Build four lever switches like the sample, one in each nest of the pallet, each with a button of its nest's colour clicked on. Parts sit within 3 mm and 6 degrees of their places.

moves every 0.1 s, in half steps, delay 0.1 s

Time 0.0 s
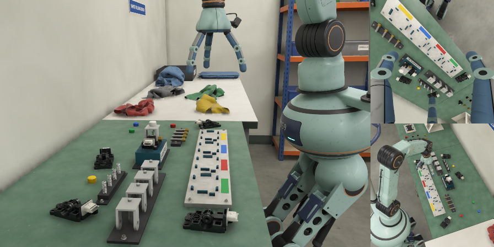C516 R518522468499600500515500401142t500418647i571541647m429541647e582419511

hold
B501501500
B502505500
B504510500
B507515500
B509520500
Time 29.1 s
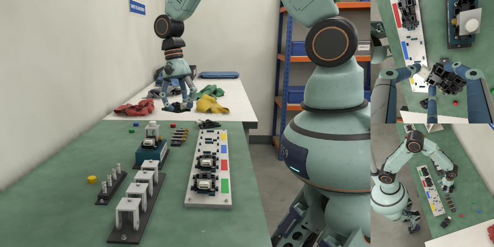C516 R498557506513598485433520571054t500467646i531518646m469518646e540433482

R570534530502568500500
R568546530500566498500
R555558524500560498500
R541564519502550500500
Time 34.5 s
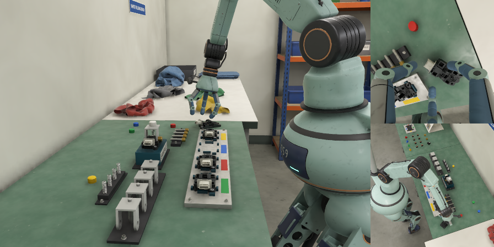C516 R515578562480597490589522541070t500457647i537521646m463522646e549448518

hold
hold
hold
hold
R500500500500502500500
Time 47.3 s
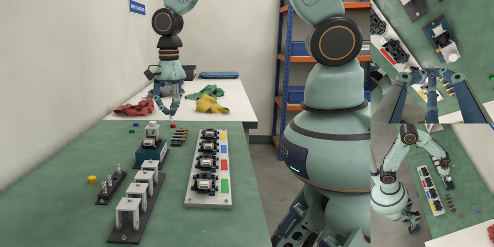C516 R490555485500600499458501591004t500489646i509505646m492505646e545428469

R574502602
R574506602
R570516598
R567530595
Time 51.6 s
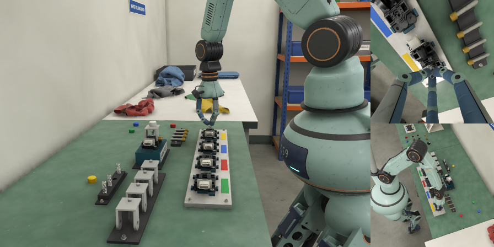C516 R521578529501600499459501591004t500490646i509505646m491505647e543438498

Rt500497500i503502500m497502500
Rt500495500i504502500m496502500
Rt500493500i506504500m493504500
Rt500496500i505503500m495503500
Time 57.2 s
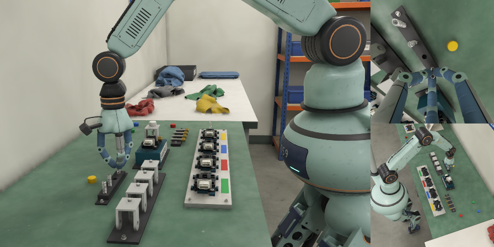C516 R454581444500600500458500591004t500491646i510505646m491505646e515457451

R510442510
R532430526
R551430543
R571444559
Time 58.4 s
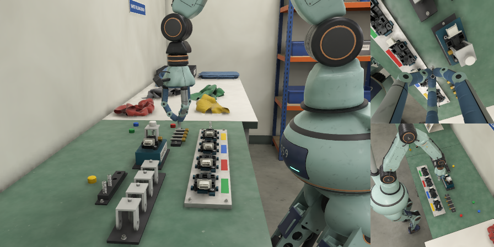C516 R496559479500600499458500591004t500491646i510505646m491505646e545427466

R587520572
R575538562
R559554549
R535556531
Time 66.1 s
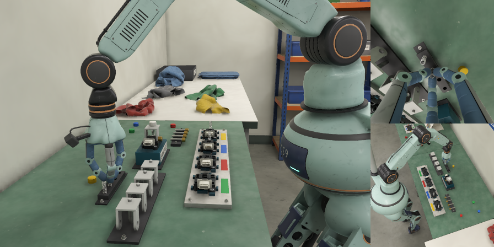C516 R453582426500600500458500591007t500489647i510505647m490506647e515461442

Rt500506496i491495494m509495494
Rt500510494i486492490m513492491
hold
R500496500i488493492
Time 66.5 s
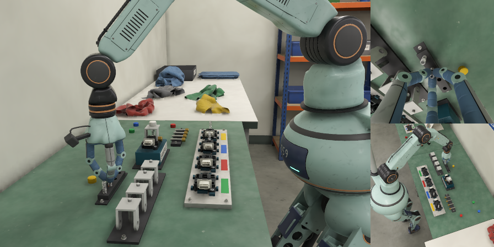C516 R453582426500600500458500591004t500490646i508505646m491506646e515461442

R502486500
R504462501
R512440502
R536430504
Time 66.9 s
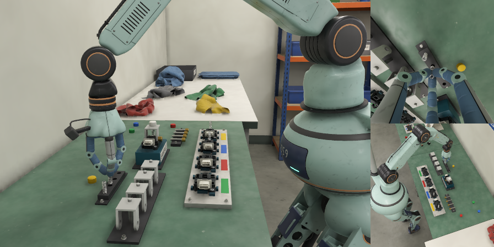C516 R453576426500600500458500591004t500490646i508504646m491505646e516458442

R564428507
R590444510
R607464513
R617482514
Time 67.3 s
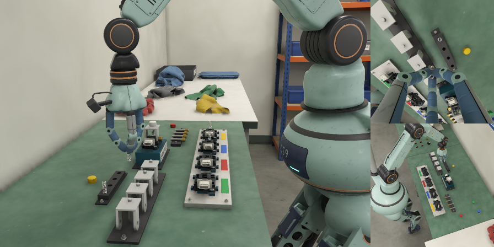C516 R468563428499600500458500591004t500490646i508504646m491505646e528443444

R619494515
R617506514
R615516514
R601530514
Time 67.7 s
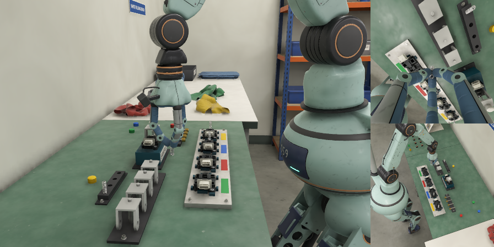C516 R494563431499600500458500591004t500490646i508504646m491505646e542431447

R585542511500502498500
R557548508
R532546504
R512530502i489494493m512492492
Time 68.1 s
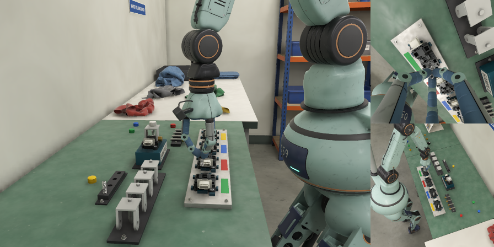C516 R510572433500600500459500591004t500490646i508504646m491505646e544429446

R504516501
hold
R500502500
hold
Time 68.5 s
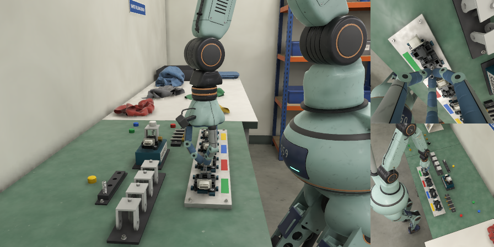C516 R511575433500600500459500591004t500490646i508504646m491505646e541432445

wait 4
R500504498498500500500
R501506496496500497500
R501506496
R500506498
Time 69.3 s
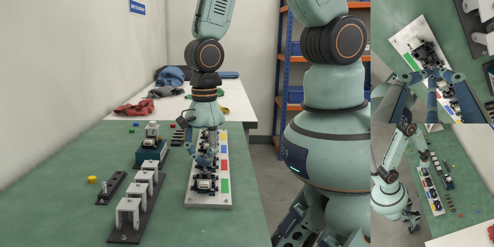C516 R511576433501600499459501591004t500490646i508504646m491505646e540432445

R500506500
R500506500
R500506500
hold
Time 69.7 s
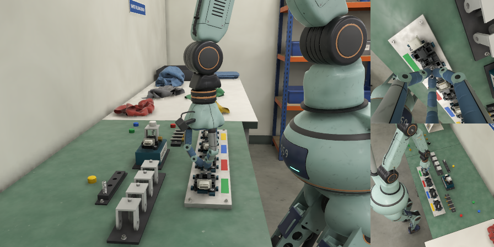C516 R511577432501600499459502591004t500490646i508504646m491505646e539433444

R500500500
hold
R500500500
R500502500
R500504500t500508496i492495496m509494495
R500504500t500503499i497498499m503498499
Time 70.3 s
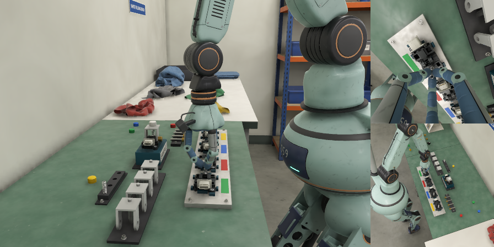C516 R511577432501600499459502591004t500490646i508504646m491505646e538433444

Rt500499500i501501500m499501500
Rt500497500i502502500m497501500
Rt500495499i504502499m496502499
Rt500494500i506504500m495503500
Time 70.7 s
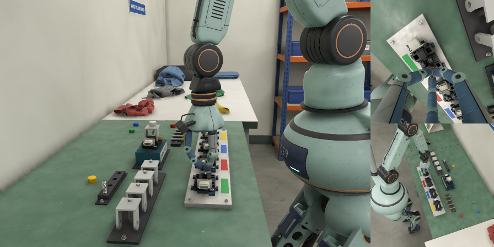C516 R511578432501600499459502591008t500488646i510505646m489506646e538434444

Ri505503500
hold
hold
hold
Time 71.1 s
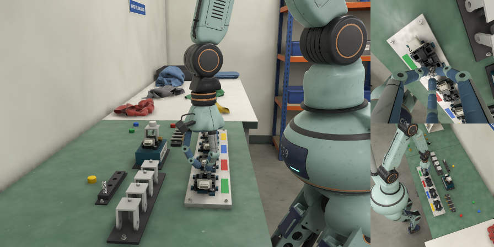C516 R511578432501600499459502591020t500482646i515509646m484509646e538434444

R500494500
R498486500
R494472499t500504499i496498498m505497498
R485460495t500500501i501500500m500499500
R455456488t500504498i495497498m505497498
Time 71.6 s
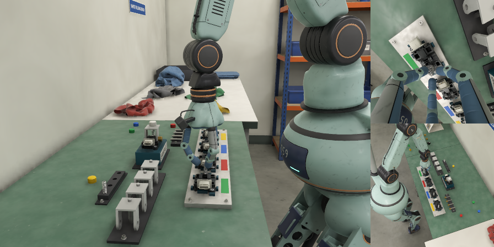C516 R510575432501600499459502591019t500483646i515509646m485509646e540432445

R428464481t500499500i501501501m499501501
R405476475t500499500m499501501
R393488471
R389496471
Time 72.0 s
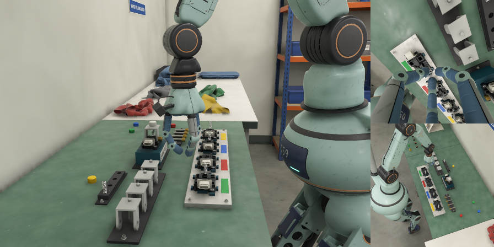C516 R496567429501600499459502591016t500484646i514508646m486508646e540432445

R389500471502500502500
R389504471
R393512471
R401522475
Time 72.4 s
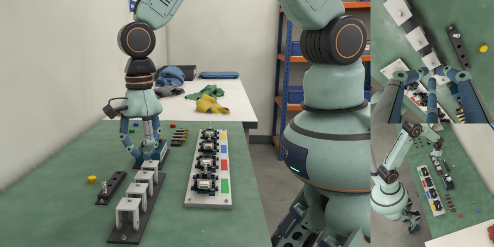C516 R472566422501600500459501591018t500483646i514509646m485508646e529442442

R412530479
R438534485
R463536490
R483524495
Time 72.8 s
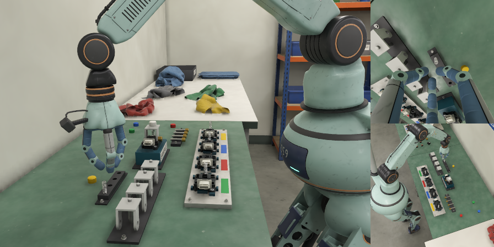C516 R454572417501600500459501591018t500483646i515509646m485508646e518456439

R494514499
hold
hold
R500500500
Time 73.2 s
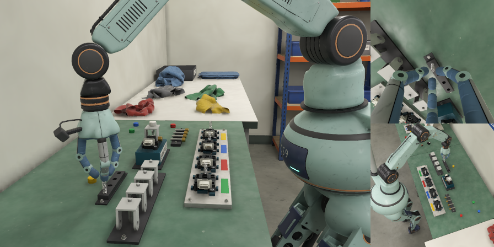C516 R452576417501600500459501591018t500483646i515509646m485508646e516460438

hold
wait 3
R500508500
R500516502
R500522502
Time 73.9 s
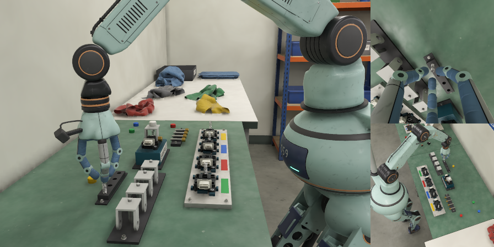C516 R452577417501600500459501591018t500483646i515509646m485508646e516460438

R498520500t500504500i497498500m504498500
R500518500
R500514500t500505500i497498500m504497500
Rt500505500i496498500m504497500
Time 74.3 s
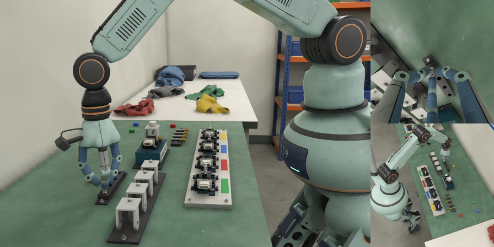C516 R452581417501600500459501591012t500486646i512507646m488507647e515462437

Rt500504500i496498500m504497500
Rt500505500i496498500m505498500
Rt500502499i498498499m504498498
Rt500506496i493495495m509495494
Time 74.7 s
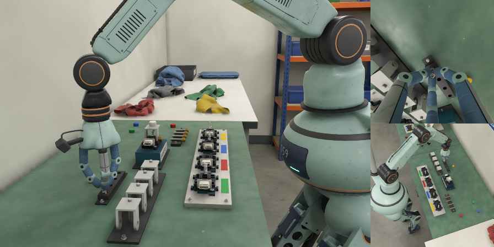C516 R452582417501600500459501591006t500490647i510506647m490505648e514463437

Rt500509494i487492491m513492490
Rt500510494m513492491
R500494500m512493492
R500484500
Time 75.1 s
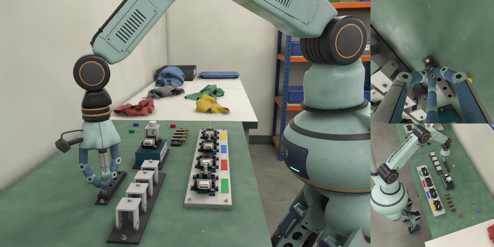C516 R452582417501600500459501591004t500490646i510505646m492504646e514463437

R504462503
R509438506
R525420519
R543414532
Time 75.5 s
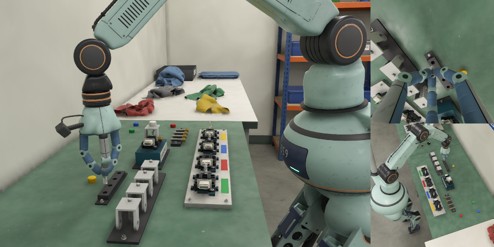C516 R453572418500600499459501591004t500490646i510505646m492504646e517458438

R565426548
R579444560
R588464566
R594478569
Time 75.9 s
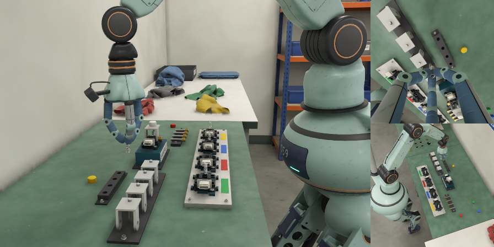C516 R467557429500600499459501591004t500490646i510505646m492504646e530441445

R595490571
R597498572
R594504569
R594512569
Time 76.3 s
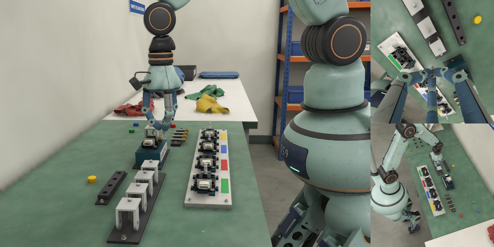C516 R488556444500600499459501591004t500490646i510505646m492504646e543429452

R592524569502500500500
R586534566
R576550556
R560562543
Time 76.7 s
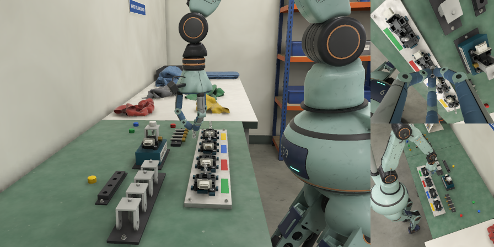C516 R507562459499600499459500591004t500490646i510505646m492504646e551424458

R536560527
R520552516
R507532505
R502518502
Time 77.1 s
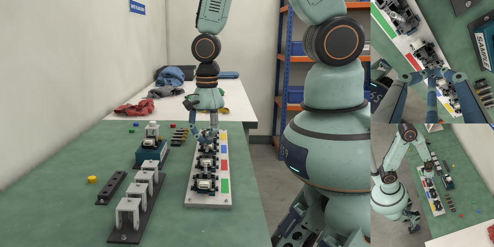C516 R514574464500600500459500591004t500490646i510505646m492504646e543428461

hold
hold
hold
hold
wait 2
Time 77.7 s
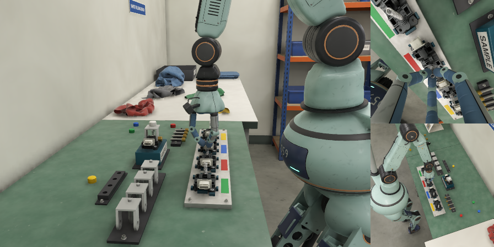C516 R514575464500600500459500591004t500490646i510505646m492504646e541430461

hold
R502504500502500500500i487494492m512494493
R504506501502500502500
R502508500502500502500
R502506500
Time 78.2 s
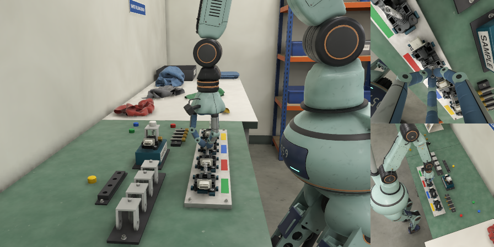C516 R514576464499600501459499591004t500490646i510506646m492504646e541430461

R500506500
R500506500
hold
R500502500
